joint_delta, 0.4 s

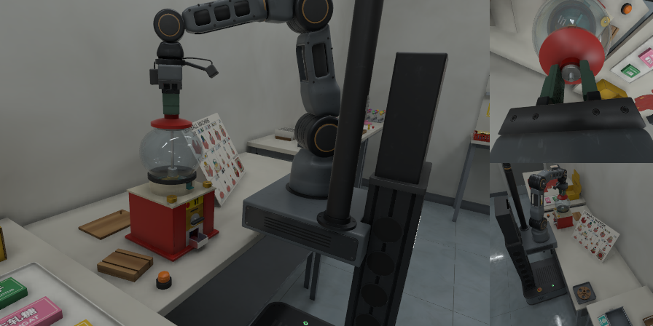R joints -43 6 100 0 74 0, 353 274 358, -1 -1 -100, -69 73 0, 27. Torso joints 475. Base. Camera -221 855 464, 50 -82 -29, -85 -53 5

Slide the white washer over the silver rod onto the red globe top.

R500500500500500500515 B500500500
